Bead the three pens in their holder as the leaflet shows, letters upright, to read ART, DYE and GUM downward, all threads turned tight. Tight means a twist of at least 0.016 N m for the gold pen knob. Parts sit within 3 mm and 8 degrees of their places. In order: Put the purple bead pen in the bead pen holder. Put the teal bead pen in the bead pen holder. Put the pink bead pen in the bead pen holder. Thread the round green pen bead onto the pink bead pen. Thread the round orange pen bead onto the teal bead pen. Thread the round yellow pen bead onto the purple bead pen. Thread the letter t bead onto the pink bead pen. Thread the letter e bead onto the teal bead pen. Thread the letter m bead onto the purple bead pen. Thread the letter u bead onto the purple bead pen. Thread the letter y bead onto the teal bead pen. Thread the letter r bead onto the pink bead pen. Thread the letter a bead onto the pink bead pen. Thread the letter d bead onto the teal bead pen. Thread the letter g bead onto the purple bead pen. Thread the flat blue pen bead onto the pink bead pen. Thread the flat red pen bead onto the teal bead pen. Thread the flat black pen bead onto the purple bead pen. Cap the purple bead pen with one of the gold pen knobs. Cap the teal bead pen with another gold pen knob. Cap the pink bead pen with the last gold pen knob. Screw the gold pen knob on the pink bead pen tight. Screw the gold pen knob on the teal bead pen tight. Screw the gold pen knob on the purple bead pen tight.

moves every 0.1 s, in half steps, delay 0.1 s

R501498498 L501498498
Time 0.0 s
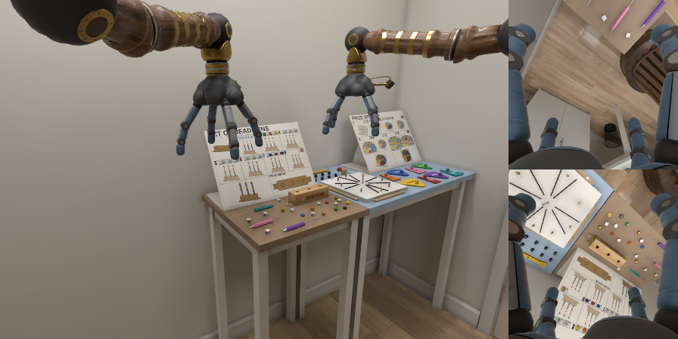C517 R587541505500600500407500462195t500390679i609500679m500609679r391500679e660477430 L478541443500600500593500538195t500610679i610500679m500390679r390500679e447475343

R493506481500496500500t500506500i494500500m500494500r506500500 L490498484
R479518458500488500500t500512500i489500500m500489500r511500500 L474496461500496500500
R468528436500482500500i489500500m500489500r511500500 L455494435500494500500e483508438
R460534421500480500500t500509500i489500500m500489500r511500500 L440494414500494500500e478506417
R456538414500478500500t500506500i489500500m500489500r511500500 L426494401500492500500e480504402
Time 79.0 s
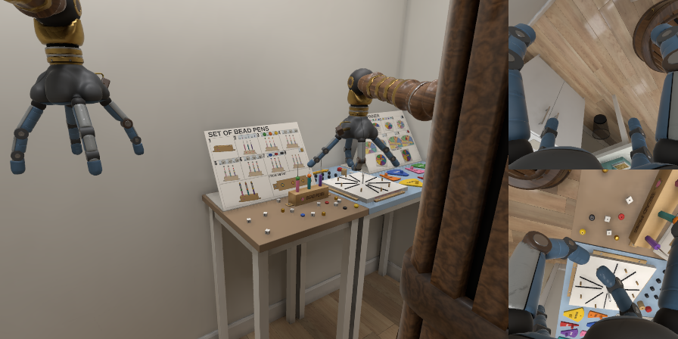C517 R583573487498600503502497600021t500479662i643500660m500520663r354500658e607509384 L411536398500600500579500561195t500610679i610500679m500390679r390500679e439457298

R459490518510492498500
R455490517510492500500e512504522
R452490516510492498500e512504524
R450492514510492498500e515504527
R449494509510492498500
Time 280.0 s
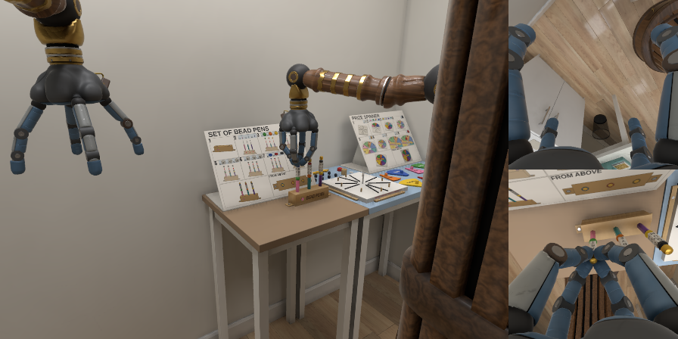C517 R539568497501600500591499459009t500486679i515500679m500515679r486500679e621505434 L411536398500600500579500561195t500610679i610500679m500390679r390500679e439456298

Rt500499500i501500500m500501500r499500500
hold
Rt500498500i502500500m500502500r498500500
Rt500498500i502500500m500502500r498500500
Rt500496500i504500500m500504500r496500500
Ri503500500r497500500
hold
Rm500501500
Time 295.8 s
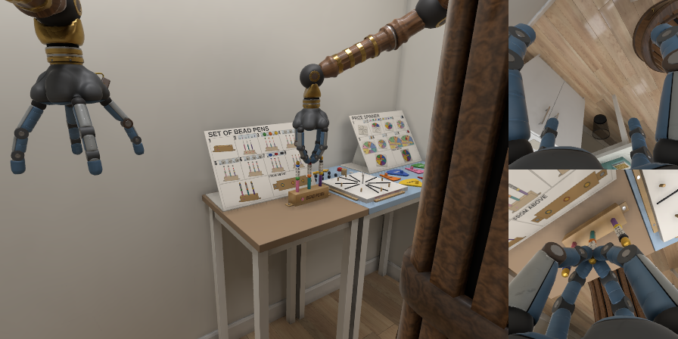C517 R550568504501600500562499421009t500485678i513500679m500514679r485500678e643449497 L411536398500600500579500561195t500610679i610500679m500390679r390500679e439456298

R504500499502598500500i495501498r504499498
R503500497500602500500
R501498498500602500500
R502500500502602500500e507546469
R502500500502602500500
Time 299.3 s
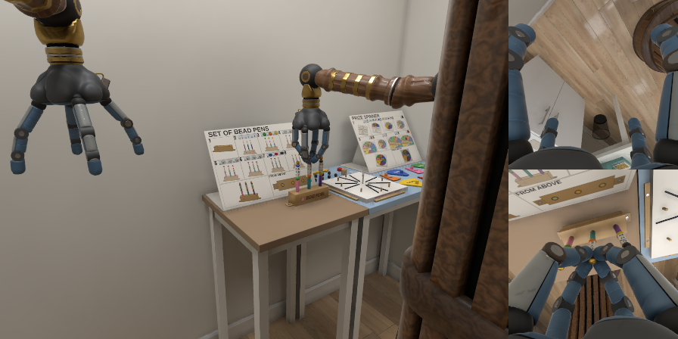C517 R550568504501600500586499449009t500485678i513500680m500514679r485500679e626506433 L411536398500600500579500561195t500610679i610500679m500390679r390500679e439456298

Rt500501500i499500500m500500499r501500500
Rt500499500i501500500m500501500r499500500
Rt500498500i502500500m500502500r499500500
Ri502500500m500502500r498500500
Rt500497500i503500500m500503500r497500500
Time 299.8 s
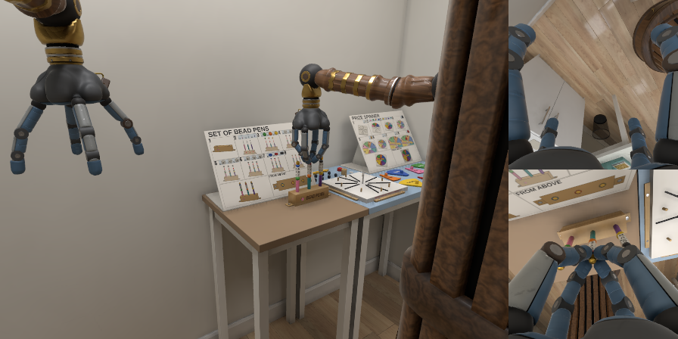C517 R550568504501600500586499449012t500484679i514500680m500516679r483500679e626506433 L411536398500600500579500561195t500610679i610500679m500390679r390500679e439456298

Ri503500500m500503500
Ri505500500m500503500
Rt500499500i504500499
hold
R503500497500484500500
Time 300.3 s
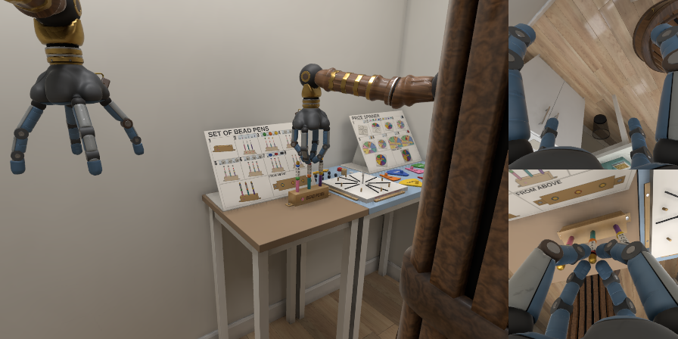C517 R550568504501600500586499449019t500481679i519500679m500519679r480500679e626506433 L411536398500600500579500561195t500610679i610500679m500390679r390500679e439456298

R503500497500446500500
R502498500500414500500
R502498500500402500500e516494523
R504498499500400502500
R506500499498400500500
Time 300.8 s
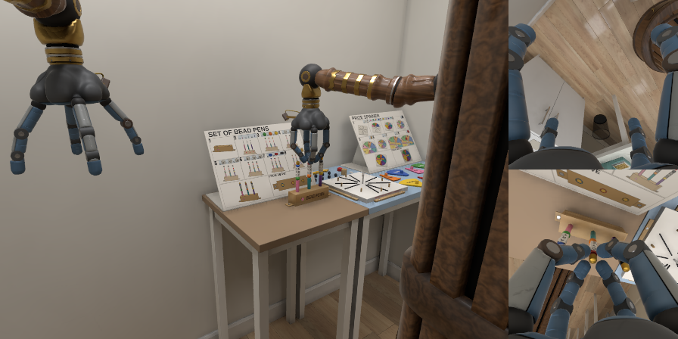C517 R550568504501600501599499513019t500481679i520500679m500520679r480500679e628505435 L411536398500600500579500561195t500610679i610500679m500390679r390500679e439457298

R504498499498398500500e520486532
R502498500500396500500
R502498500500396500500e526484537
R504498499498396500500
R504498499498394500500e530476548
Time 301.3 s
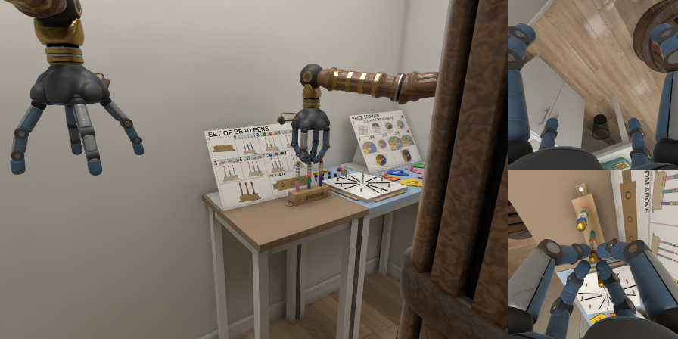C517 R550568504500600501544499590019t500481679i520500679m500520679r480500679e634503441 L411536398500600500579500561195t500610679i610500679m500390679r390500679e439457298

R501500498498392500500
R504498499498392500500e531466558
R504498499498392500500
R504498501498392500500
R502498500498392500500e524454564
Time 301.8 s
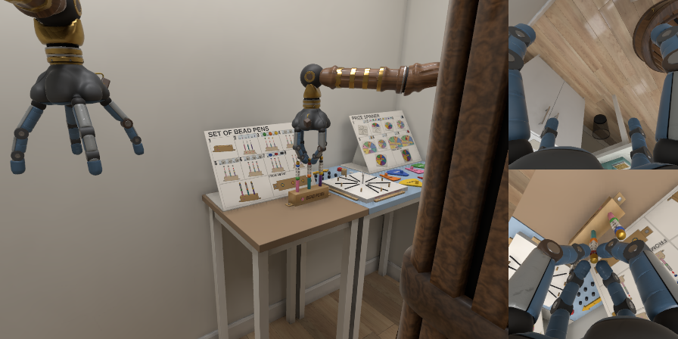C517 R551568504500600501445499583019t500481679i520500679m500520679r480500679e643495454 L411536398500600500579500561195t500610679i610500679m500390679r390500679e439456298

R502498500498392500500
R502498500498390500500
R502496500498390500500e511446561
R502496500499392502500
R502498500499392502500
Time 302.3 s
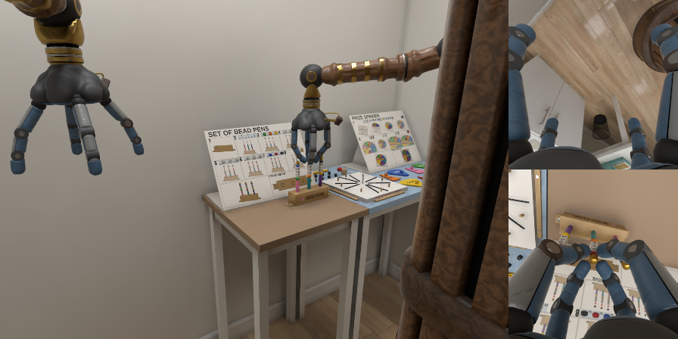C517 R550568504500600500400500494019t500481679i520500679m500520679r480500679e649482471 L411536398500600500579500561195t500610679i610500679m500390679r390500679e439456298

R504498499498392500500e497442554
R504498499498392500500
R502498500498394500500
R502498500500396500500
R502496500500396500500
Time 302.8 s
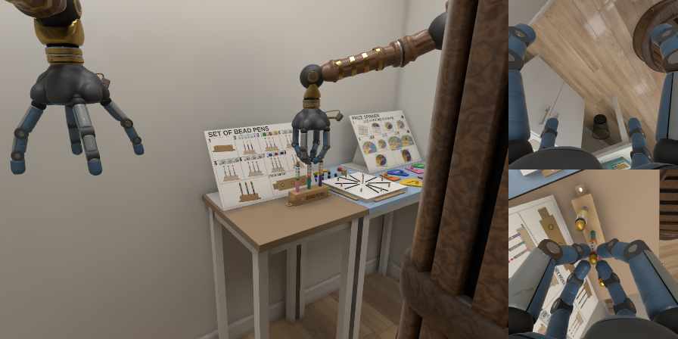C517 R550568504500600500454500411019t500481679i520500679m500520679r480500679e649467485 L411536398500600500579500561195t500610679i610500679m500390679r390500679e439456298

R504498499498396500500e483446539
R504498499498396500500
R504498499498396500500
R501498498498398500500
R502498500500398502500e478454526
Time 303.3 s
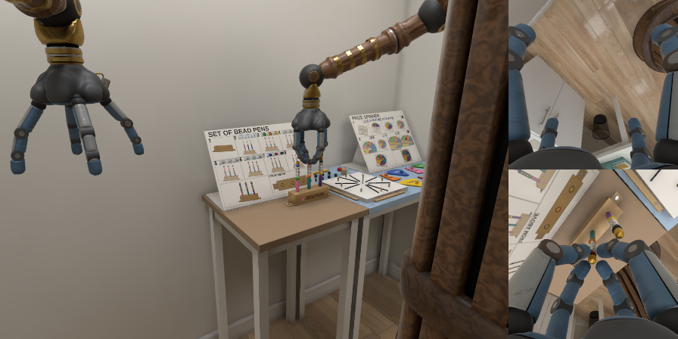C517 R551568504501600500550499413019t500481679i520500679m500520679r480500679e644453495 L411536398500600500579500561195t500610679i610500679m500390679r390500679e439456298

R502498500500398502500
R504496499498400500500
R504498499498410500500t500503500i497500500m500497500r504500500
R504498499500446500500t500505500i495500500m500495500r506500500
Rt500505500m500495500
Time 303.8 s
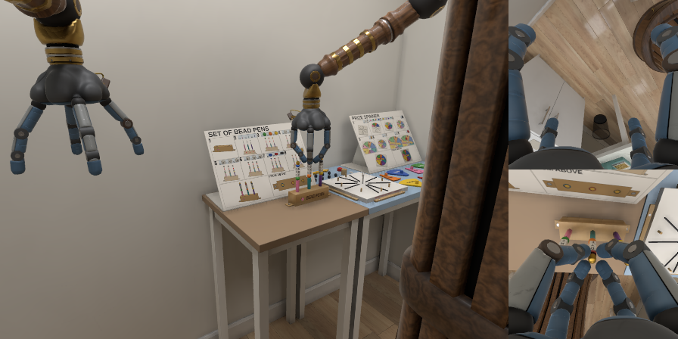C517 R551568504501600500599499485017t500482679i519500679m500519679r482500679e639442501 L411536398500600500579500561195t500610679i610500679m500390679r390500679e439456298

Rt500505500i495500500m500494500r506500499
Rt500505500i495500500m500494500r506500499
Rt500500499i497500500m500499499r502500499
Rt500503498i495500497m500494496r506500497
hold
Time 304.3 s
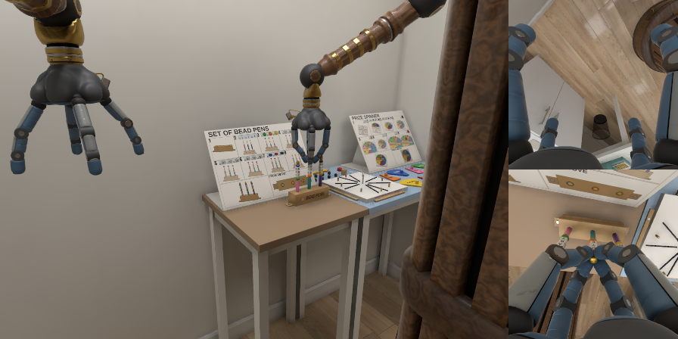C517 R551567504501600500599499487010t500486679i515500680m500515680r486500680e639441501 L411536398500600500579500561195t500610679i610500679m500390679r390500679e439456298

Rt500504498
hold
Rm500495498
hold
hold
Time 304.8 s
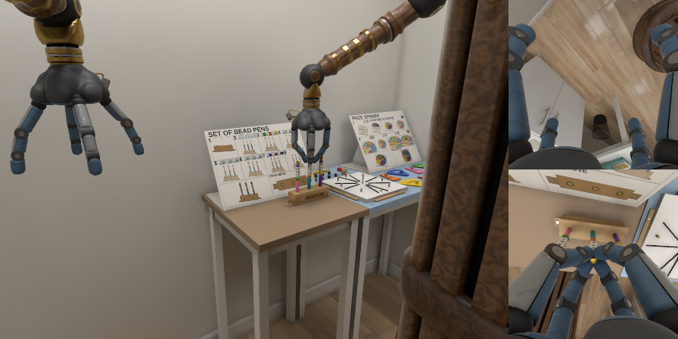C517 R551568504501600500599499487008t500486679i515500679m500514679r487500679e639441501 L411536398500600500579500561195t500610679i610500679m500390679r390500679e439456298

R502498500500542500500
R502498500500584500500e513532486
R503500497500600502500
R504500499500602502500
R502500500500604500500e513544476
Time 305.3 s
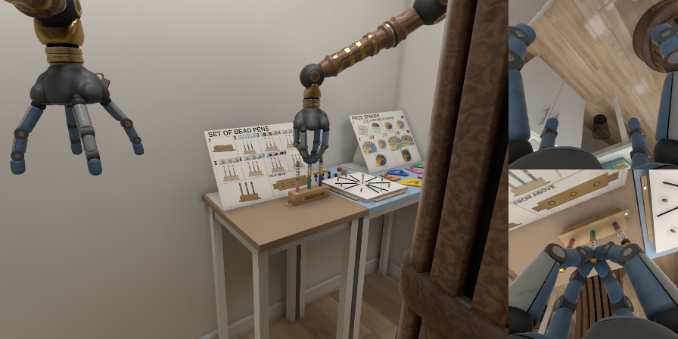C517 R551568504500600500574500433008t500486679i515500679m500514679r487500679e642447498 L411536398500600500579500561195t500610679i610500679m500390679r390500679e439457298

R501500498500604500500
R501500498502604500500
R501500498502604500500
R502500500500602500500
R504500499500602500500e504544468
